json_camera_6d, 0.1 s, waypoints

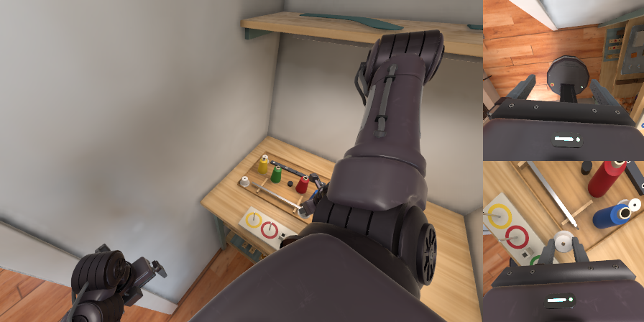R 265 198 717, -12 45 88, 92 -28 27, 34. L -277 363 490, 0 71 71, 73 -48 48, 110. Base. Head -43 45. Camera 1585, 0 -70 -71
{"right": {"position": [0.265, 0.198, 0.717], "rotation": [-0.369, -0.848, 0.380, 0.921, -0.279, 0.272], "gripper": 0.034}, "left": {"position": [-0.277, 0.363, 0.490], "rotation": [-0.683, -0.517, 0.516, 0.731, -0.483, 0.483], "gripper": 0.110}, "base": [0.000, 0.000, 0.000], "head": [-0.752, 0.787]}

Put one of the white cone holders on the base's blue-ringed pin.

{"right": {"position": [0.272, 0.235, 0.658], "rotation": [-0.575, -0.768, 0.283, 0.789, -0.428, 0.441], "gripper": 0.024}, "left": {"position": [-0.277, 0.363, 0.490], "rotation": [-0.683, -0.518, 0.515, 0.731, -0.484, 0.481], "gripper": 0.110}, "base": [0.000, -0.001, 0.001], "head": [-0.749, 0.785]}
